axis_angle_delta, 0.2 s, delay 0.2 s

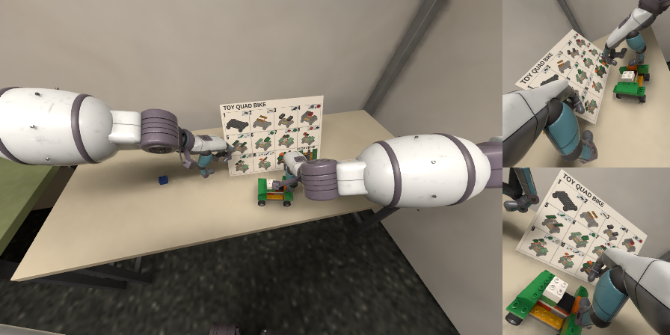R 607 -88 89, 16 2 -99, 98 11 16, 24, tips 25 27 136, 25 88 136, 9 55 92. L 589 169 135, 2 -1 -100, -82 58 -2, 26, tips 24 -26 134, 25 -90 135, 9 -54 93. Base. Head 6 51. Camera 218 8 606, 63 7 -77, 11 -99 0

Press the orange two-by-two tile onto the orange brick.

right position: 0.0 0.0 0.4; rotation: 0.16 -0.99 -0.06 0.1; gripper: 2.9; thumb: 0.0 -0.4 0.0; index: 0.0 -0.1 0.0; middle: -0.1 0.0 0.0
left position: 0.0 0.0 0.0; gripper: 2.6; thumb: 0.0 0.0 0.0; index: -0.1 0.0 0.0; middle: -0.1 0.0 -0.1
base: 0.0 0.0 0.0
